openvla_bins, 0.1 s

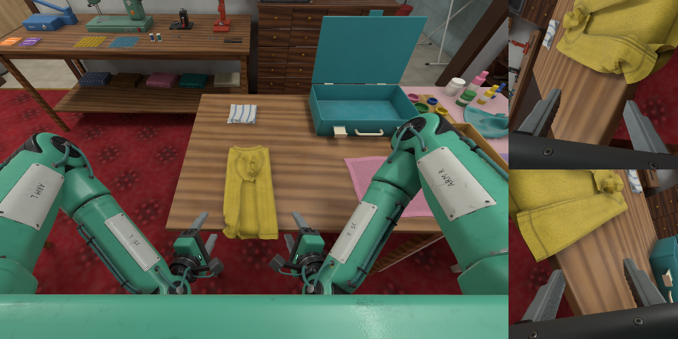R 106 160 605, -16 -42 89, 21 -90 -38, 68. L -132 166 624, 21 -47 86, 23 88 42, 72. Base. Head 0 52. Camera 632, 0 -62 -79

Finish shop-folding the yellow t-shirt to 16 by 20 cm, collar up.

128 131 130 136 124 123 157 128 131 129 133 130 135 161 128 128 128 128 128
